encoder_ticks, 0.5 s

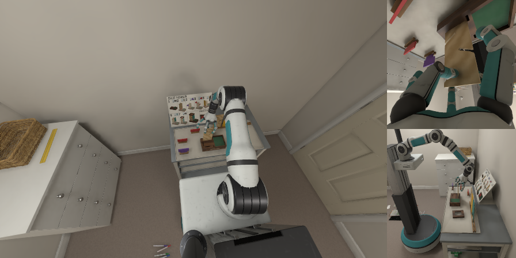R joints 8 67 70 11 68 164, 598 -28 186, -40 23 -89, -92 -8 39, 61, tips 0 11 132, 76 -25 146, 31 42 147, -31 43 147, -76 -25 147. Torso joints 914. Base. Camera 16 176 1050, 57 -9 -82, -15 -99 0
2137,2811,2850,2174,2827,3910,61,0,11,132,76,-25,146,31,42,147,-31,43,147,-76,-25,147,914,0,0,2048

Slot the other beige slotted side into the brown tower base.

2155,2739,2875,2168,2873,3889,62,0,11,132,76,-25,146,31,42,147,-31,43,147,-76,-25,146,914,0,0,2048
